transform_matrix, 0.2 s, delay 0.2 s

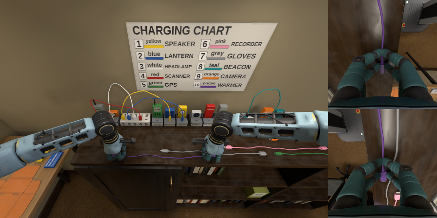R 423 -200 16, 0 -1 -100, 100 0 0, 0, tips 18 -4 131, 19 5 132, -19 16 131, -19 -10 130. L 427 202 16, 1 0 -100, -100 1 -1, 0, tips 19 4 131, 19 -6 132, -19 -11 130, -19 11 130. Base. Head 0 43. Camera 136 0 573, 73 0 -68, 0 -100 0
right matrix: 0.004 1.000 0.002 0.423 1.000 -0.004 -0.005 -0.200 -0.005 0.002 -1.000 0.016; gripper: 0.000; thumb: 0.018 -0.004 0.131; index: 0.019 0.005 0.132; middle: -0.019 0.016 0.131; ring: -0.019 -0.010 0.130
left matrix: -0.010 -1.000 0.009 0.427 -1.000 0.010 -0.005 0.202 0.005 -0.009 -1.000 0.016; gripper: 0.000; thumb: 0.019 0.004 0.131; index: 0.019 -0.006 0.132; middle: -0.019 -0.011 0.130; ring: -0.019 0.011 0.130
base: 0.000 0.000 0.000
head: 0.001 0.750

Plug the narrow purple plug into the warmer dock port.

right matrix: 0.026 1.000 -0.001 0.424 0.999 -0.026 0.033 -0.199 0.033 -0.001 -0.999 0.038; thumb: 0.018 0.024 0.112; index: 0.019 -0.036 0.097; middle: -0.019 -0.024 0.104; ring: -0.019 0.028 0.102
left matrix: -0.019 -1.000 0.010 0.428 -0.999 0.018 -0.048 0.201 0.047 -0.011 -0.999 0.038; thumb: 0.019 -0.025 0.110; index: 0.019 0.035 0.098; middle: -0.019 0.027 0.102; ring: -0.019 -0.027 0.102
head: 0.002 0.750
